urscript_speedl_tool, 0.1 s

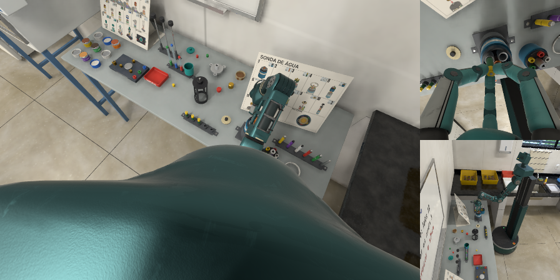R 205 672 425, 3 100 -4, 23 -4 -97, 8, tips 0 -11 152, 12 7 152, -10 6 152. Base. Head 15 67. Camera 1688, 0 92 40, 100 0 0

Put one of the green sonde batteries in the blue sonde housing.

speedl(in_tool([0.001, 0.001, 0.066, 0.00, 0.00, 0.00]), a=5)
rq_move(255)
set_thumb([0.000, 0.000, 0.000])
set_index([0.000, 0.000, 0.000])
set_middle([0.000, 0.000, 0.000])
set_base([0.000, 0.000, 0.00])
set_head([0.00, 0.00])
